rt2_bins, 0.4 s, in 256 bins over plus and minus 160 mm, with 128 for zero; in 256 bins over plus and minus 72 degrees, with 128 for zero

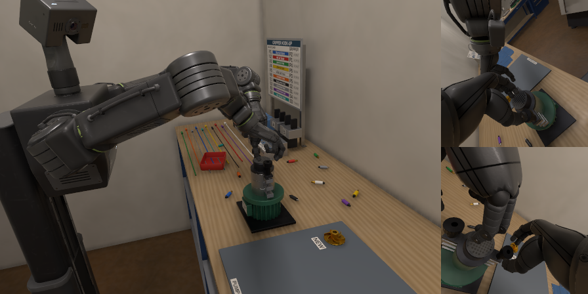R 563 -57 237, 0 0 -100, 98 -20 0, 38, tips 13 14 104, 20 65 105, 5 65 105, -8 34 55, -18 33 50. L 550 41 265, -1 0 -100, 10 100 0, 38, tips 13 -14 104, 20 -64 105, 5 -65 105, -8 -34 55, -18 -33 50. Base. Camera 285 -818 604, 17 91 -37, 97 -22 -9

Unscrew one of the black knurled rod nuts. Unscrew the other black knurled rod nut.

0 129 129 120 128 128 128 172 128 135 128 128 121 128 128 121 128 128 128 128 128 128 128 135 133 101 128 128 115 175 128 122 128 128 134 128 128 135 128 128 128 128 128 128 128 128 128 128
